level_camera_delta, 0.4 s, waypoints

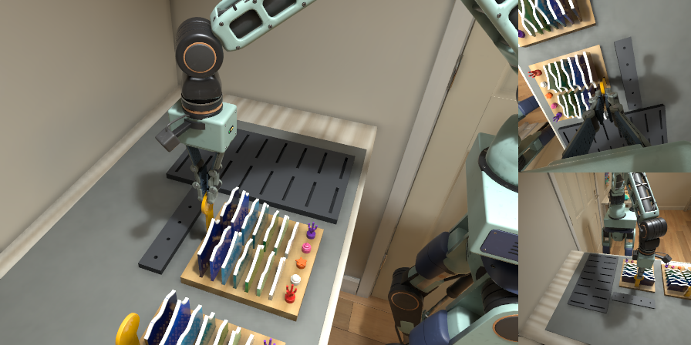R -76 527 557, 0 100 0, -94 0 33, 5. Base. Camera 688, 2 65 76, 100 -4 0

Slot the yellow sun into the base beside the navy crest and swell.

R497506501500500500495
